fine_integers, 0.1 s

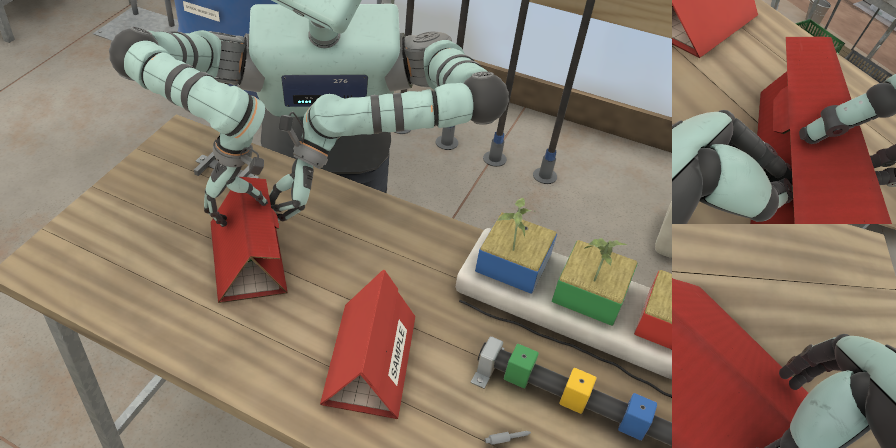R 604 -147 89, -6 43 -90, 13 -89 -43, 70, tips 12 -3 104, 18 80 105, 4 80 106. L 576 -109 64, 12 -84 -53, -84 -37 40, 0, tips 9 -40 101, 16 -37 103, 1 -42 105. Base. Camera 1567 15 1027, -70 0 -71, 1 100 0
60392,-14696,8895,-26921,-1945,352,6998,1214,-280,10431,1784,7982,10519,366,7972,10557,57590,-10925,6401,19735,-9977,7095,0,891,-4049,10094,1569,-3680,10311,135,-4161,10500,0,0,0

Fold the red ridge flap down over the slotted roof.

60415,-14938,8127,-27064,-1933,427,5521,1414,220,10531,1778,7981,10498,364,8037,10555,57611,-10556,6040,19750,-9982,7081,40,1475,-5966,9188,1667,-2453,9705,357,-3349,10067,-11,5,0
